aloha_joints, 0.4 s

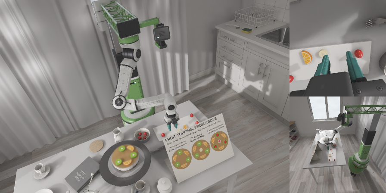R joints 49 54 -112 119 49 -91 75, 709 104 106, -1 0 -100, 5 -100 0, 39. Torso joints 558. Base. Camera 1663 -257 1199, -78 17 -60, 32 93 -16
[0.854, 0.941, -1.959, 2.083, 0.852, -1.595, 1.301, 0.42, 0.558, 0.000, 0.000, 0.000]

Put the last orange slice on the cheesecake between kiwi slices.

[0.609, 0.815, -1.919, 1.968, 0.761, -1.604, 1.483, 0.42, 0.559, 0.000, 0.000, 0.000]
